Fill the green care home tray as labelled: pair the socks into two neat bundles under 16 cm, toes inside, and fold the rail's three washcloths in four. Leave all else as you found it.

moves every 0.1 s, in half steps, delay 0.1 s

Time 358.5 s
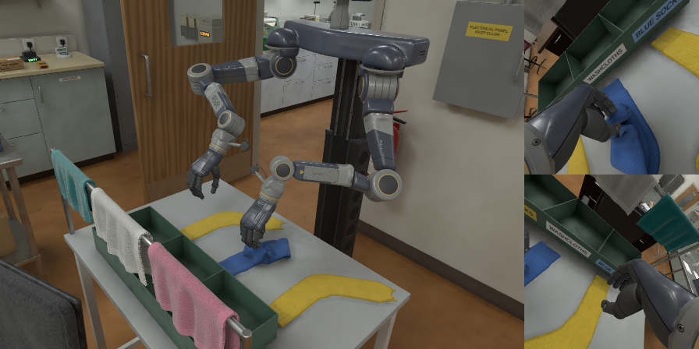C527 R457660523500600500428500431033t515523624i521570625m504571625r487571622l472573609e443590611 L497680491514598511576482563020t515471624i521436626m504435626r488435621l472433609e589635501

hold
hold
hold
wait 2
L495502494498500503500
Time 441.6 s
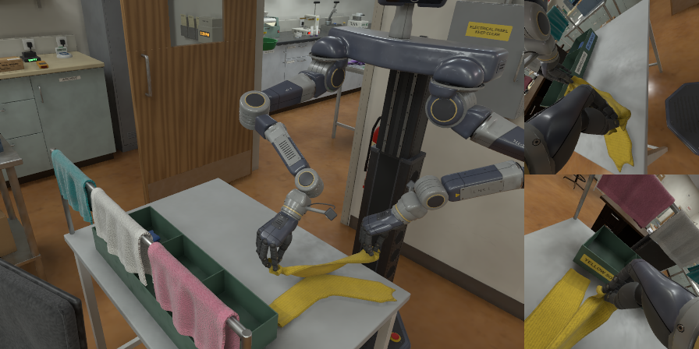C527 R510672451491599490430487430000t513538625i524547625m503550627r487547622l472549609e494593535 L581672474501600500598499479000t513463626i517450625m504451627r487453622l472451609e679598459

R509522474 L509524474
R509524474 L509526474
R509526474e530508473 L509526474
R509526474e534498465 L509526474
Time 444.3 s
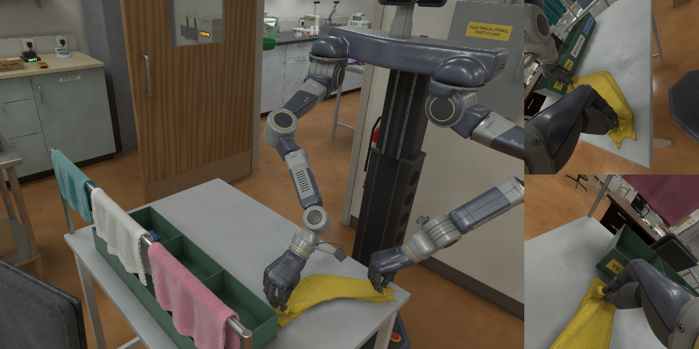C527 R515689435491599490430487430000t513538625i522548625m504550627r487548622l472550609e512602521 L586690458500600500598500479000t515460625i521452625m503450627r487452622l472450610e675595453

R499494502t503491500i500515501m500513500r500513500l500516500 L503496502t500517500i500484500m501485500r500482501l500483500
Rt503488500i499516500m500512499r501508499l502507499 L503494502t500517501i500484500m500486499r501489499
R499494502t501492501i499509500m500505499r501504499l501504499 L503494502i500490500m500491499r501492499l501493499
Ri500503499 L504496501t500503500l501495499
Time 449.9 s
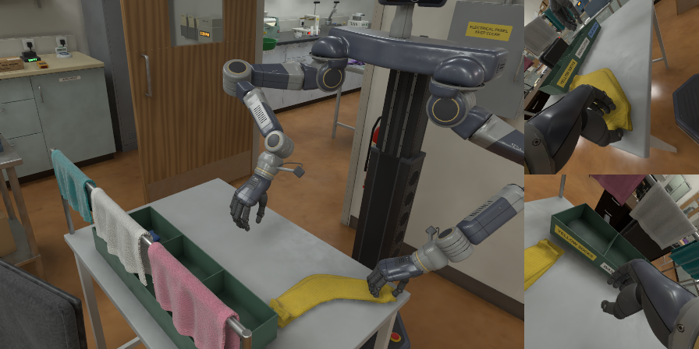C527 R495660483500600500430500428034t514523625i521571626m504572625r488572622l472574609e478576565 L589694456491600502597509479038t515482624i521429625m504429625r488429621l472429609e681604465

L492504504i500505500m500505500r500505500l500505500
L494504505i500505500m500505500r500505500l500505500
L494504505i500505500m500505500r500505500l501505500
L494506505i500506500m500505500r500505500l501505500
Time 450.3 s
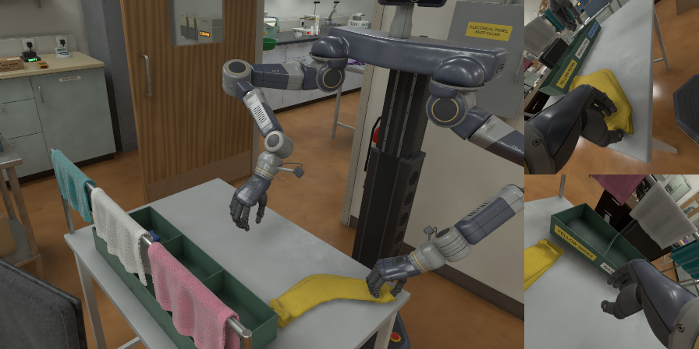C527 R495660483500600500430500428034t514523625i521571626m504572625r488572622l472574609e478576565 L587694456491600502597509479034t515485624i521436626m504436625r488436621l472436609e680604464

L492506504t500497500i500506500m500505500r500505500l500505500
L492506504i500506500m500506500r500505500l500505500
Li500506500m500506500r500505500l500505500e494504495
L495504504i500506500m500506500r500505500l500505500
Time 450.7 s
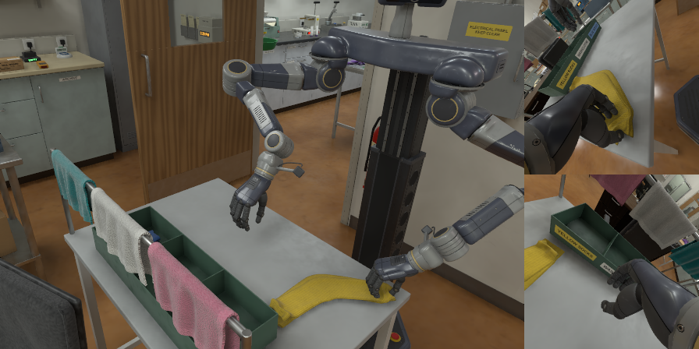C527 R495660483500600500430500428034t514523625i521571626m504572625r488572622l472574609e478576565 L586694457491600502597509479029t515486625i521442626m504442626r488442622l472442609e679605463

L495504504i500507500m500506500r500505500l500505500
L495504504i500507499m500506500r500505500l500505500
Li500506499m500506500r500505500l500505500
L498506503t500489499m500502499r500505500
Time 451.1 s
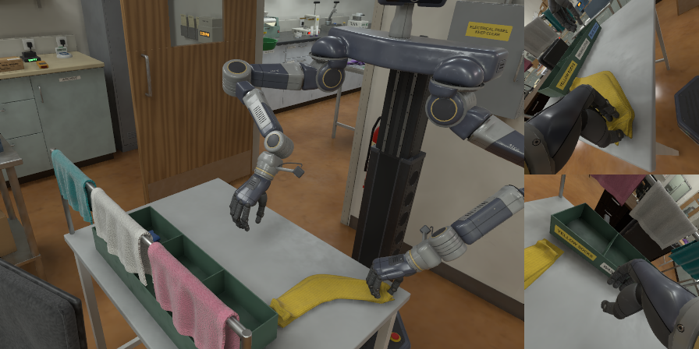C527 R494660483500600500430500428034t514523625i521571626m504572625r488572622l472574609e478576565 L585694457491600502597509479021t515485625i521450626m504449626r487448622l472448609e678604461

Lt501480497i499507497m500503498
Lt502472494i499510495m501505497
Lt502476494i499509496m501506498
Lt503478494m501506498
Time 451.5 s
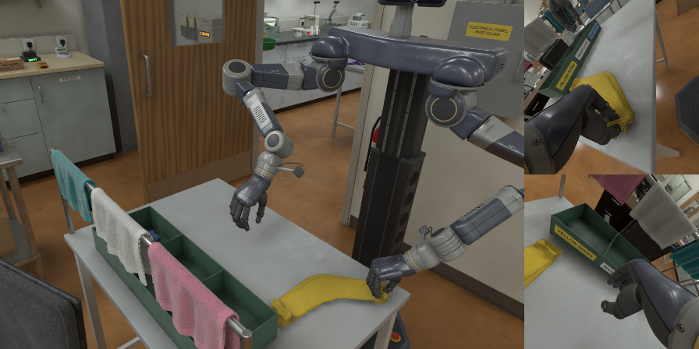C527 R494660483500600500430500428034t514523625i521571626m504572625r488572622l472574609e478576565 L585694457491600502597509479003t514473623i521457623m504453624r487453622l472452609e678604461

Li497506497
Lt502478493
hold
Li497508496
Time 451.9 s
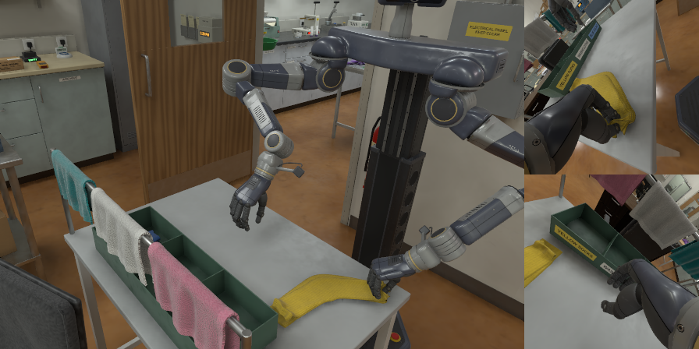C527 R495660483500600500430500428034t514523625i521571626m504572625r488572622l472574609e478576565 L585694457491600502597510479001t514472624i522456624m505455624r487453622l472452609e678605461

hold
Li499510495
L502502501
hold
hold
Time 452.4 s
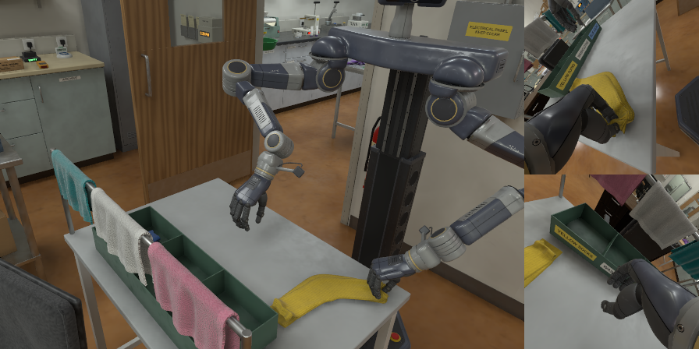C527 R495660483500600500430500428034t514523625i521571626m504572625r488572622l472574609e478576565 L585694457491600502597510479001t514471623i518454624m505455624r487453622l472452609e678605462

L503498502
L503494502
L504488505
L505482506
L510484510
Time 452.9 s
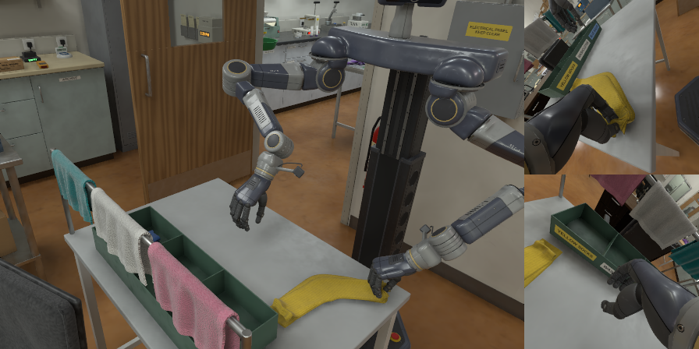C527 R495660483500600500430500428034t514523625i521571626m504572625r488572622l472574609e478576565 L585693457491600502597510479001t514471623i518454624m505455624r487453622l472452609e679603462

L513486512
L515490514
L518492516
L518494516
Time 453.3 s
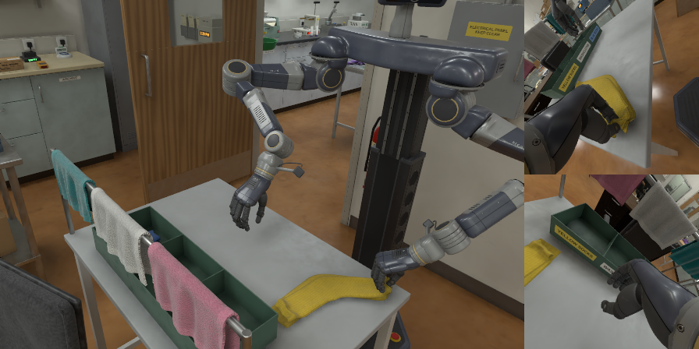C527 R495660483500600500430500428034t514523625i521571626m504572625r488572622l472574609e478576565 L588690460491600502597510479001t514470623i518454624m505455624r487453622l472452609e682600464

L515498514
L508500509
hold
hold
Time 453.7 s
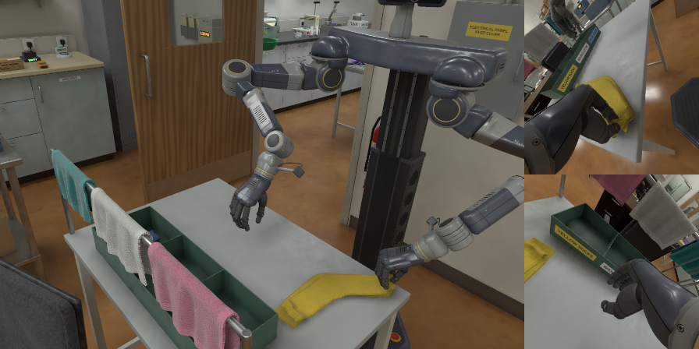C527 R495660483500600500430500428034t514523625i521571626m504572625r488572622l472574609e478576565 L591689462491600502597510479001t514470623i518454624m505455624r487453622l472452609e684600466

hold
hold
L499496502498498499500
L499492502500498497500
L494488501499496494500
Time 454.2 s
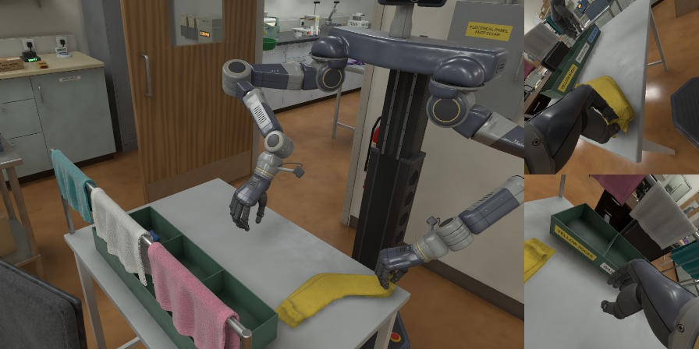C527 R495660483500600500430500428034t514523625i521571626m504572625r488572622l472574609e478576565 L590689462491600502597509479001t514470623i518454624m505455624r487453622l472452609e684599466

L487482500499494492500
L478474503497492490500e471466446
L472470501497490490500e477488468
L466466499500484493500e490522500
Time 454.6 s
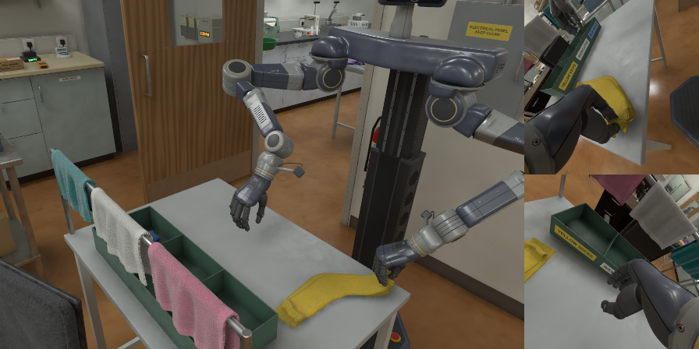C527 R495660483500600500430500428034t514523625i521571626m504572625r488572622l472574609e478576565 L588686461497600500598503483001t513471623i518454624m505455624r487453622l472452609e679593456

L460466497500480497500e500548523
L455470496498478499500e495562526
L454474495500478500500
L454482495500478500500
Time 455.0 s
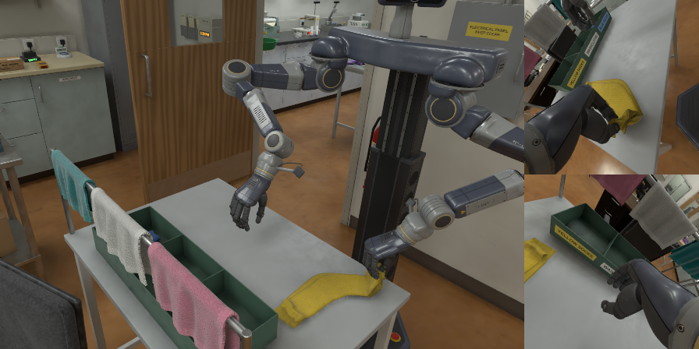C527 R495660483500600500430500428034t514523625i521571626m504572625r488572622l472574609e478576565 L579679461500600500600500496001t513471623i518454624m505455624r487453622l472452609e678601459

L454490495500478500500t504479494
L454494495500478500500
L455494496498480499500
L455496496497480500500
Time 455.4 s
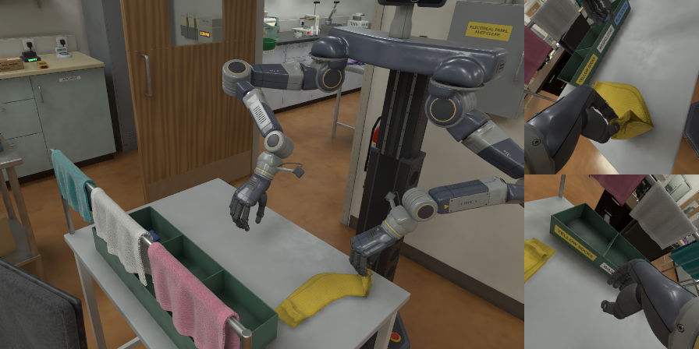C527 R494660483500600500430500428034t514523625i521571626m504572625r488572622l472574609e478576565 L569676459500600500599500512001t513470624i518454624m505454624r487453622l472452609e672615463

L455498496499478502500
L454502498500480500500
L452504497500480500500
L454512495499480502500
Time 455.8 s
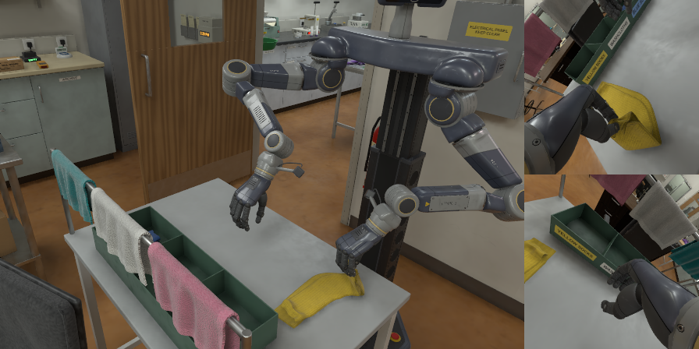C527 R495660483500600500430500428034t514523625i521571626m504572625r488572622l472574609e478576565 L559676458500600500596500528001t513470624i518454624m505454625r487453622l472452609e662627466

L454518495499480502500e443554542
L457524498500480500500
L461528498500480500500
L466532499497482500500
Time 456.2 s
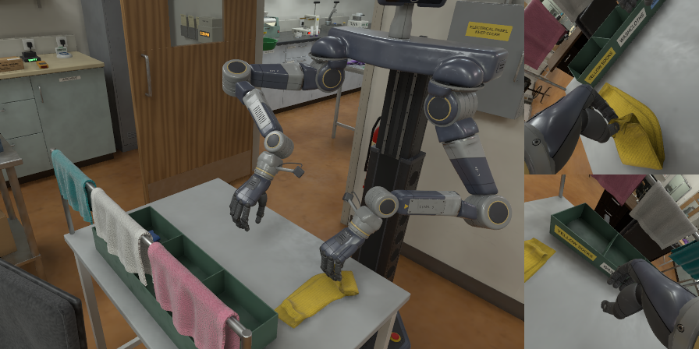C527 R494660483500600500430500428034t514523625i521571626m504572625r488572622l472574609e478576565 L548680456500600501591500542001t513470624i518454624m505454625r487453622l472452609e650638474

L471534498497486500500
L478530499500490500500
L486526499500492500500
L490518500
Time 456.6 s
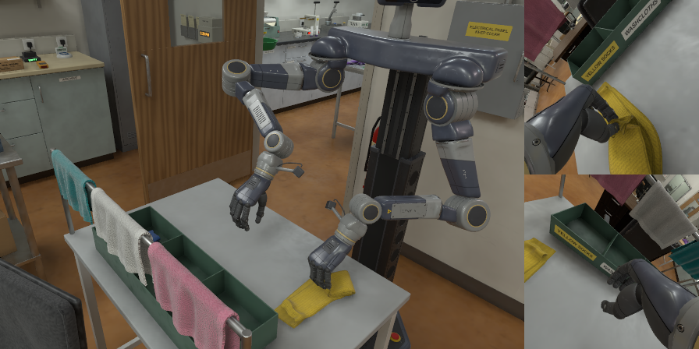C527 R494660483500600500430500428034t514523625i521571626m504572625r488572622l472574609e478576565 L542687456501600500585499552001t513470624i518454624m505454625r487453622l472452609e642643480

L494508501499498502500
L500502500
hold
hold
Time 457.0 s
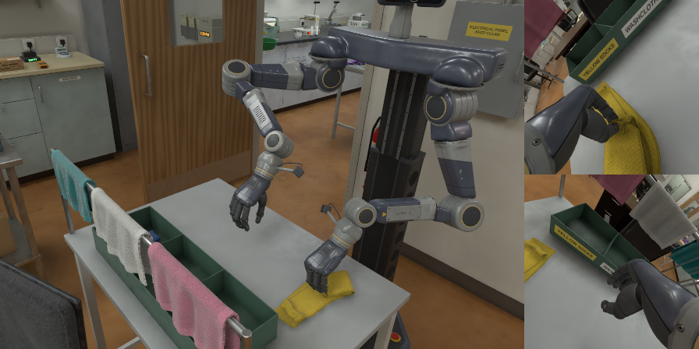C527 R494660483500600500430500428034t514523625i521571626m504572625r488572622l472574609e478576565 L540690455500600500584500554001t512470624i518454624m505454625r487453622l472452609e640644481

R502498501
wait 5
Lt504482494i502509496m499503498r500498500l500498500
L503500500t503490497i503498500m499493500r499491501l499491501
Lt503500500i502484502m499484501r500484501l499483501
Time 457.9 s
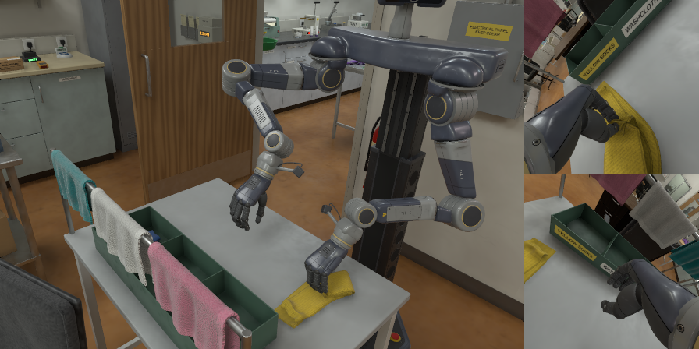C527 R494660483500600500430500428034t514523625i521571626m504572625r488572622l472574609e478576565 L540690455500600500584500554001t513470624i519453624m504453625r487452622l472450609e640644481

L502498501t502505501i501480501m500481501r500481501l500484500
Lt501508501i501482500m500485500r501488499
Lt500505501i501491500m500493500l501494499
L502500501t500501500i500498500
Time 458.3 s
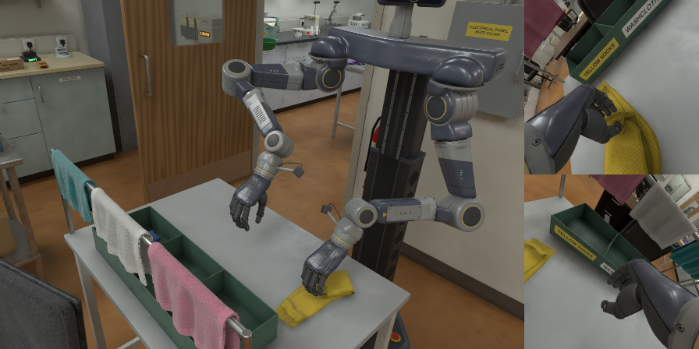C527 R494660483500600500430500428034t514523625i521571626m504572625r488572622l472574609e478576565 L540690455500600500584500554026t515474624i521433625m504433625r488433622l472433609e640644481

hold
hold
L500498500
hold
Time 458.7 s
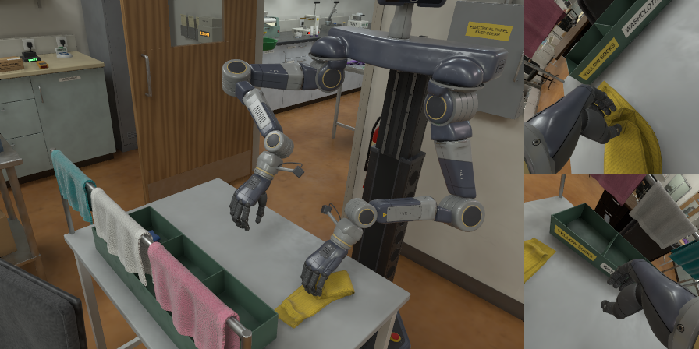C527 R494660483500600500430500428034t514523625i521571626m504572625r488572622l472574609e478576565 L540690455500600500584500554026t515474624i521432625m504432625r488432621l472431609e640644481

hold
L502500501
L500500500
hold
hold
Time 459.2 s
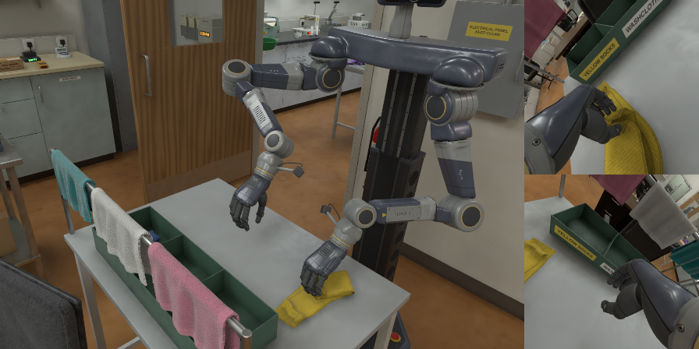C527 R494660483500600500430500428034t514523625i521571626m504572625r488572622l472574609e478576565 L540690455500600500584500554026t515474624i521432625m504432625r488432621l472430609e640644481

hold
L502494501t500503500i500497500m500497500r500497500l500497500
L502488501t500508500i500493500m500493500r500492500l500492500
L503478500
L500470500
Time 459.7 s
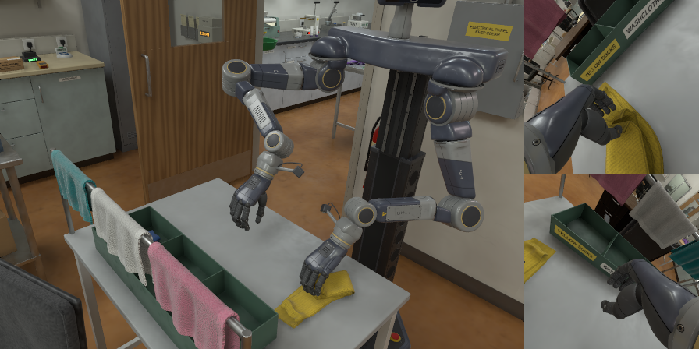C527 R494660483500600500430500428034t514523625i521571626m504572625r488572622l472574609e478576565 L540688455500600500584500554036t515478624i521428625m504427625r488427621l472425609e640644481

L498466499
L496466495500498500500
L493474490500494500500
L486484485500490500500
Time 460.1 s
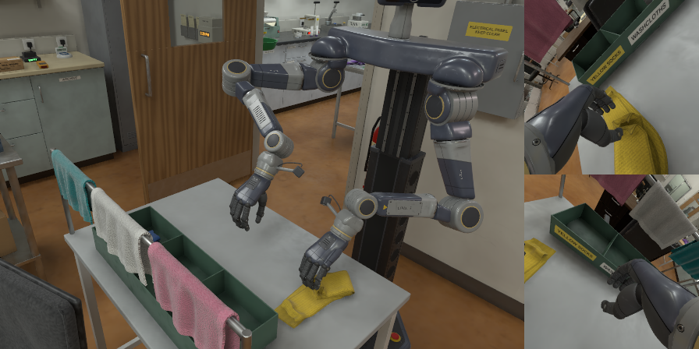C527 R494660483500600500430500428034t514523625i521571626m504572625r488572622l472574609e478576565 L539681454500600500584500555041t515481624i521425625m504425625r488424621l472423609e638643479

L480490477501488498500
L473492470501486498500
L469492464500486500500
L468494463500486500500
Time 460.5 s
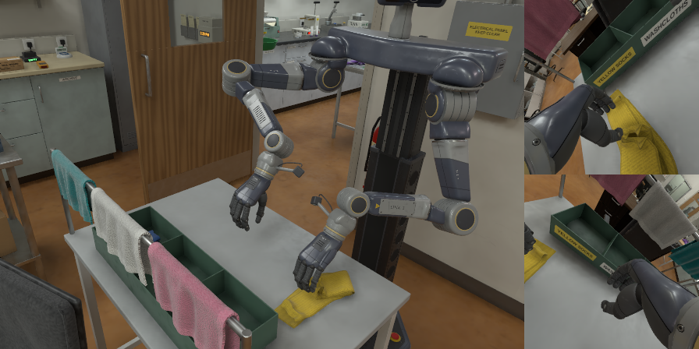C527 R494660483500600500430500428034t514523625i521571626m504572625r488572622l472574609e478576565 L534679448501600501578498563041t515482624i521425625m504425625r488424621l472423609e632642474

L469496464500486500500
L471498466500488500500
L471506468500490500500
L471516468501490498500
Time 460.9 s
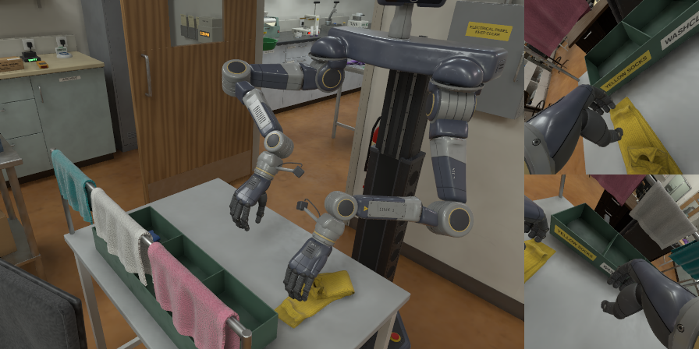C527 R494660483500600500430500428034t514523625i521571626m504572625r488572622l472574609e478576565 L527679440502600501572498570041t515482624i521425625m504425625r488424621l472423609e624639466

L474524471501490498500
L480528477501492498500
L488532486500494500500
L493532492e489496494
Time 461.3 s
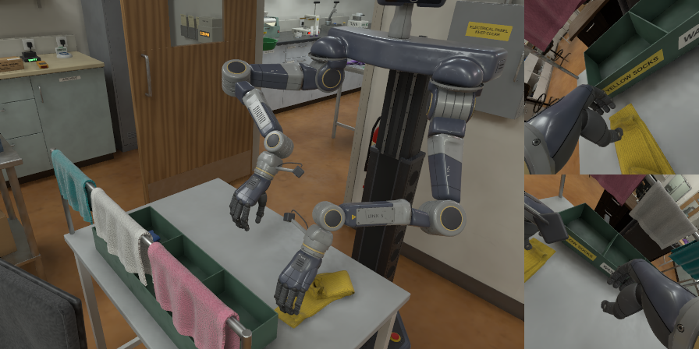C527 R494660483500600500430500428034t514523625i521571626m504572625r488572622l472574609e478576565 L521686434503600503566496575041t515482624i521425625m504425625r488424621l472423609e616636462

L498530499500498500500
L501526498
L502520501
L502510501
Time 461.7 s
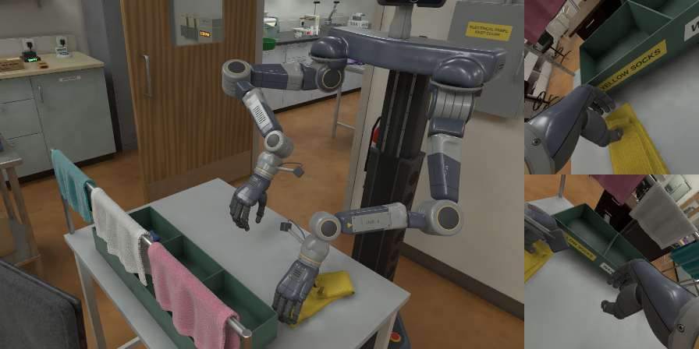C527 R494660483500600500430500428034t514523625i521571626m504572625r488572622l472574609e477576565 L521691433504600503566495575041t515482624i521425625m504425625r488424621l472423609e615635461

hold
L502500501
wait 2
L503502502
L503506502
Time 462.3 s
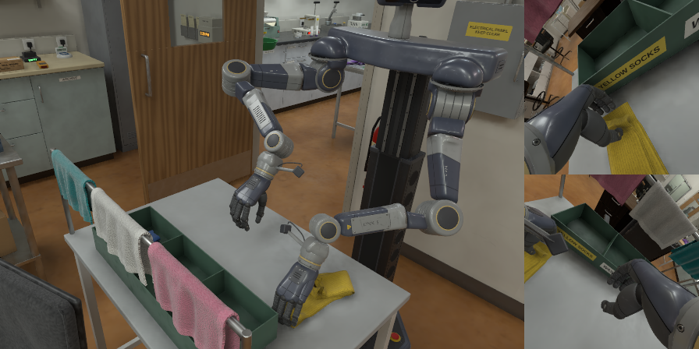C527 R494660483500600500430500428034t514523625i521571626m504572625r488572622l472574609e478576565 L520692433503600503566495575041t515482624i521425625m504425625r488424621l472423609e615636462

L502510501
L502508501
L502504501
L502502501
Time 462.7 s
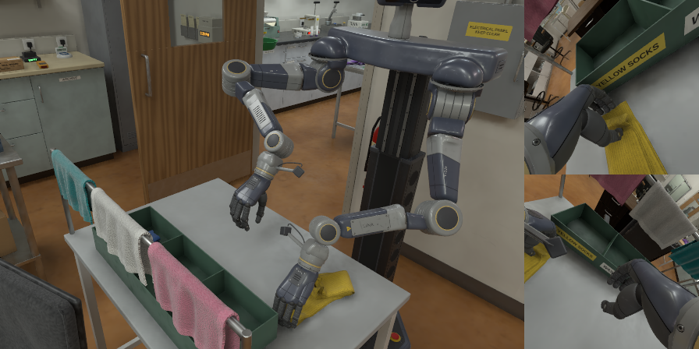C527 R494660483500600500430500428034t514523625i521571626m504572625r488572622l472574609e478576565 L521694433503600503566495575041t515482624i521425625m504425625r488424621l472423609e615636462

Lt500499500
hold
Lt500496500i500504500m500504500r500504500l500505500
L503502502t500495500m500505500r500505500
L505502504i500504500m500505500r500505500l500506500
L506502505t500496500i500504500m500505500r500505500l500505500
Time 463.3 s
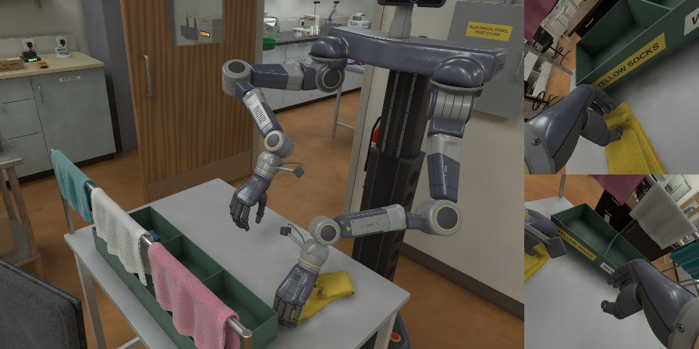C527 R494660483500600500430500428034t514523625i521571626m504572625r488572622l472574609e478576565 L521694433503600503566495575035t515479624i521429625m504429625r488428621l472427609e615636463

L506502505t500496500i500504500m500505500r500505500l500505500
L505502506t500496500i500504500m500505500r500505500l501505500
L505502506503500500500t500496500i500504500m500505500r500505500l501505500
L506502505t500496500i500504500m500505500r500505500l500505500
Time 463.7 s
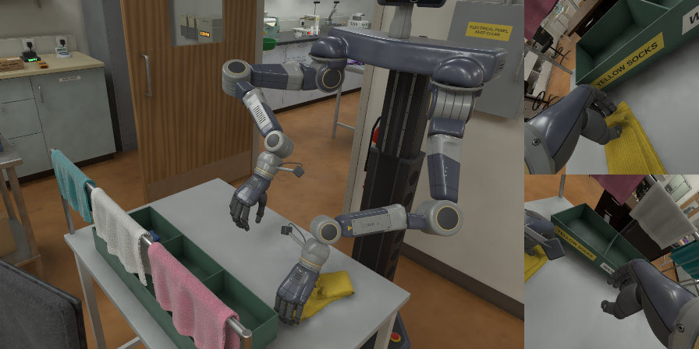C527 R494660483500600500430500428034t514523625i521571626m504572625r488572622l472574609e478576565 L521694434503600503566495575027t515476624i521433625m504435625r488434621l472433609e616637463

L506500505t501496500i500504500m500505500r500505500l500505500
L506502505t501496500i500505500m500505500r500505500l500505500
L506502505t500496500i500505500m500505500r500505500l500505500
L505500506t500496500i500505500m500505500r500505500l500505500
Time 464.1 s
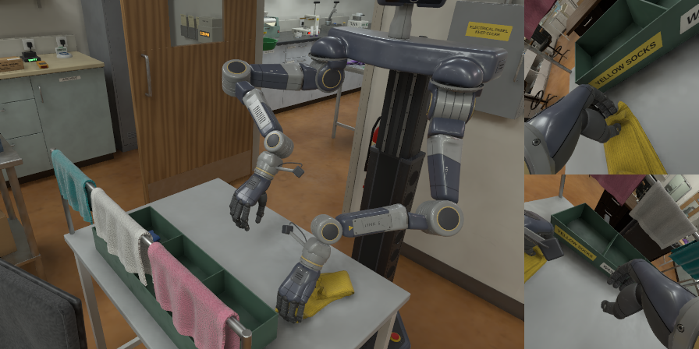C527 R494660483500600500430500428034t514523625i521571626m504572625r488572622l472574609e478576565 L522694435504600504566494575017t515472624i521438625m504441625r488440622l472439609e616637464

L505502506501500498500t500495500i500505500m500506500r500505500l500505500
L506502505t500496500i500505500m500506500r500505500l500505500
L506500505t501496501i500506500m500506500r500505500l500505500
Lt500495500i500506499m500506499r500505500l500505500
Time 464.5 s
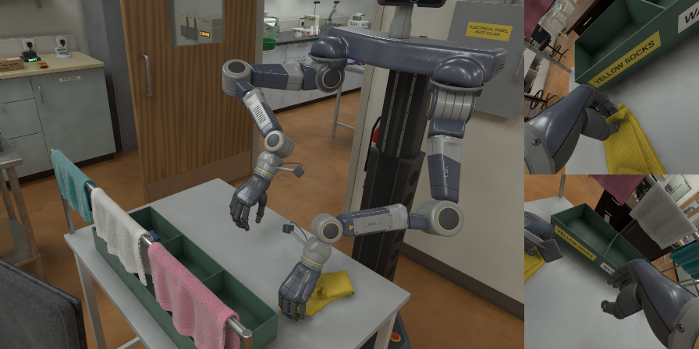C527 R494660483500600500430500428034t514523625i521571626m504572625r488572622l472574609e478576565 L523694436504600505566494575007t515467624i521443626m504447626r488446622l472446609e617637464

L506502505t500494500i500507499r500505500
Lt500496499i500507498
Lt501495499i500505499
L503504502501500498500t501486496i499507497m501506497
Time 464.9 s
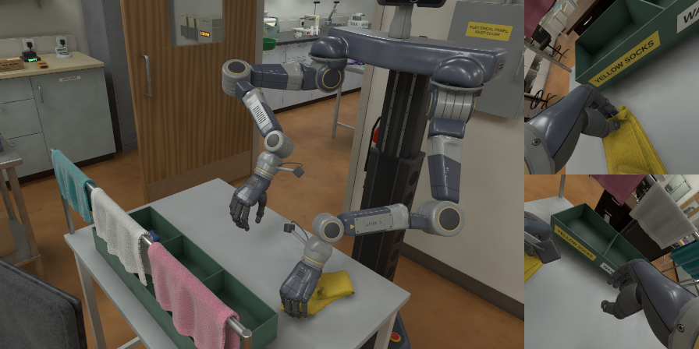C527 R494660483500600500430500428034t514523625i521571626m504572625r488572622l472574609e478576565 L523694436504600505566494575004t515467626i521447626m503449627r488452622l472450609e617638464

Lt502478492i499511495m501508496
Lt503473490i498514494m501509495
hold
L502502501
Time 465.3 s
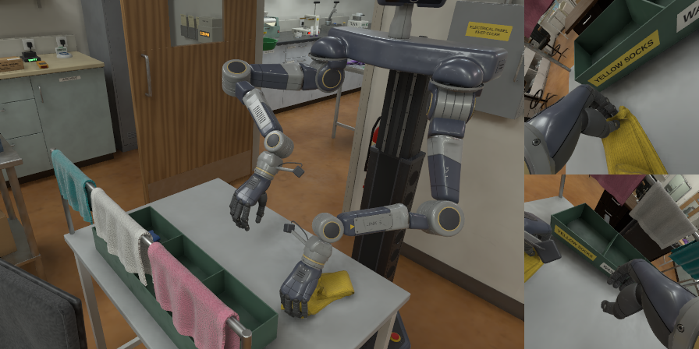C527 R494660483500600500430500428034t514523625i521571626m504572625r488572622l472574609e478576565 L523694436505600505566493575002t515465625i521447626m504449627r488453622l472451609e617637464

L502502501i500515494
hold
L502498501
L503492502
L503482502
L506470505
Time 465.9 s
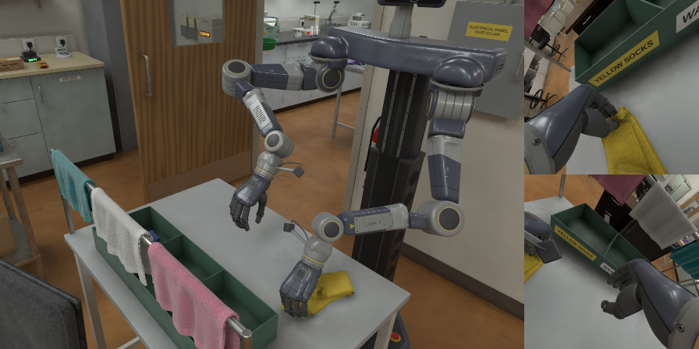C527 R494660483500600500430500428034t514523625i521571626m504572625r488572622l472574609e478576565 L523693437505600505566493575002t514465625i520446626m504449627r488453622l472451609e617638464

L508462509
L512464511e508496493
L513468512
L516468515
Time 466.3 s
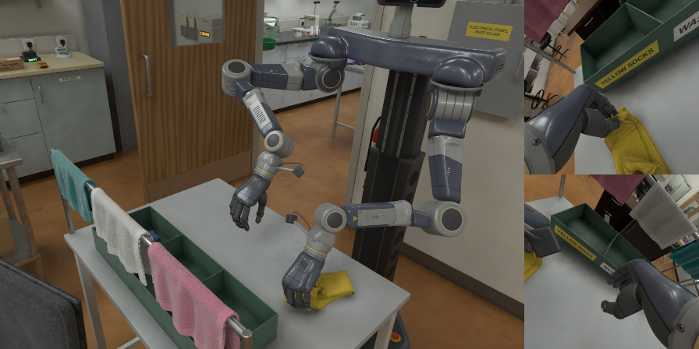C527 R494660483500600500430500428034t514523625i521571626m504572625r488572622l472574609e478576565 L525686438505600505566493575002t514465625i520446626m504449627r488453622l472451609e619637464

L518472519
L515480516
L510488513
hold
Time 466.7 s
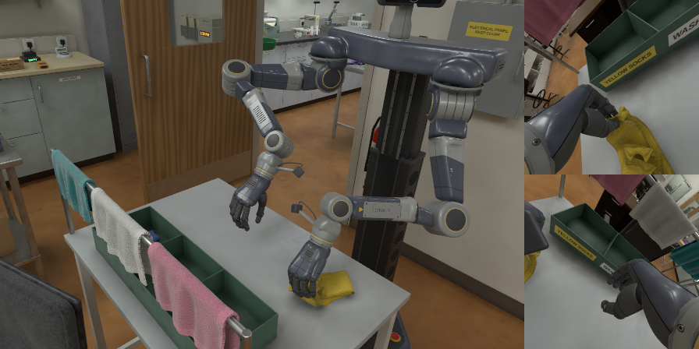C527 R494660483500600500430500428034t514523625i521571626m504572625r488572622l472574609e478576565 L528681441505600505566493575002t514465625i520446626m504449627r488453622l472451609e621638465

hold
hold
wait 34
L503498502
L506496505
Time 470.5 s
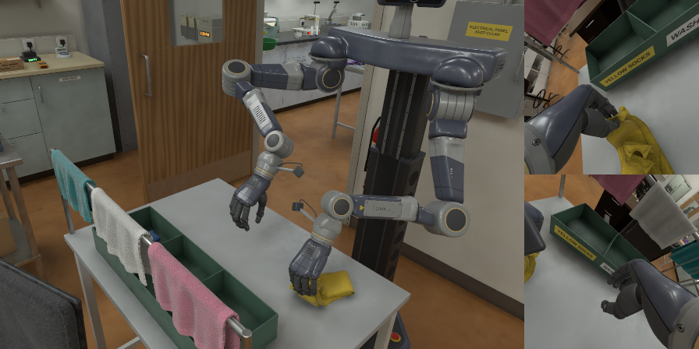C527 R494660483500600500430500428034t514523625i521571626m504572625r488572622l472574609e478576565 L528680442505600505566493575002t514465625i520446626m504449627r488453622l472451609e622639466

L510492510500502500500
L520486517
L528482526501504498500
L534486531501504498500
